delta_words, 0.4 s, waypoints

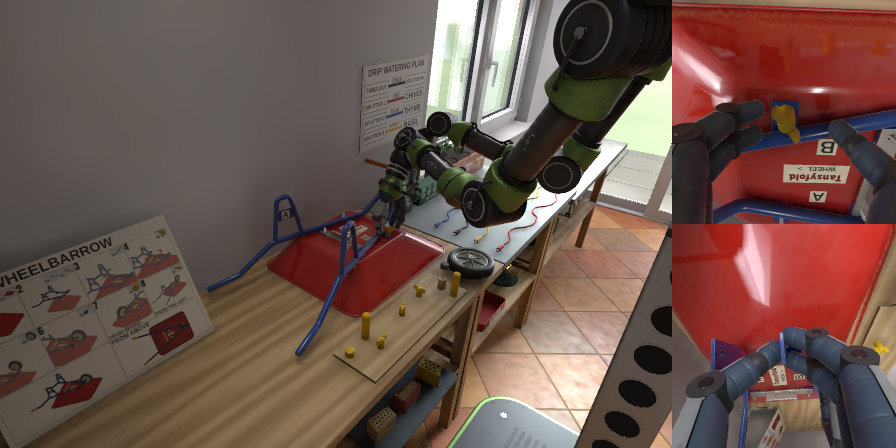R 205 554 1229, -24 93 -28, 75 0 -66, 0, tips 0 -7 144, 12 7 146, -12 7 146. L 159 596 1084, 0 100 0, -71 0 -71, 53, tips 0 46 145, 12 -24 147, -12 -24 147. Base. Camera 730, 0 48 88, 100 -1 0

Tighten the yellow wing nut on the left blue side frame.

R up 1 tipaway 0 open 1t500526485i500476486m500474484 L left 3 near 2 ccw 1 close 8t500499500i500507500m500508500 B500500500
